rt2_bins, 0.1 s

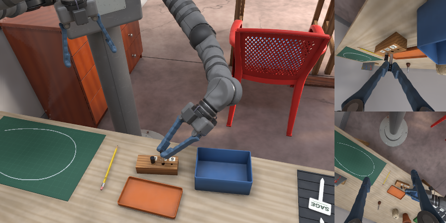R 395 -131 1120, 0 0 -100, 0 100 0, 124. L 658 -38 890, 0 -82 -58, 100 0 -1, 8. Camera 1145 -223 1558, -66 28 -69, 45 89 -7

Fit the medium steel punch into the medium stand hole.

0 128 128 128 128 128 128 0 129 128 125 126 127 128 254
